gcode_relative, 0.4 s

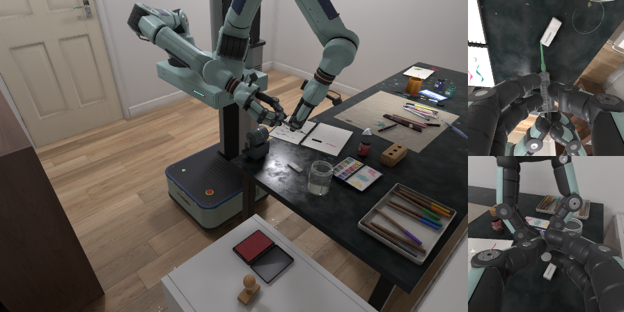R 174 601 944, -34 85 -40, 94 33 -8, 0, tips 0 -10 177, 15 8 177, -15 13 178. L 147 652 924, 18 -30 -94, 89 45 2, 6, tips 0 13 176, 15 -15 178, -15 -15 178. Camera 883 1191 1443, -52 -61 -59, -76 65 -1

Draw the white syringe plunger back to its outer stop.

T1 G91 G1 X6.4 Y-13.1 Z5.1
T2 G91 G1 X0.0 Y0.0 Z0.0 A0.0 B0.0 C0.0 S0.0
